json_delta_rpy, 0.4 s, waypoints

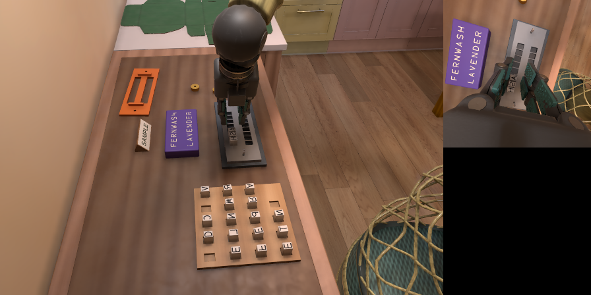R 700 14 85, 7 -33 -94, -98 -21 0, 26. Camera 630 606 555, 11 -71 -70, -99 -16 1

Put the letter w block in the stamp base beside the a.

{"arm": {"position": {"x": -11.9, "y": 39.2, "z": 4.1}, "rotation": {"roll": -0.4, "pitch": -0.1, "yaw": -35.2}, "grip": 0.27}}
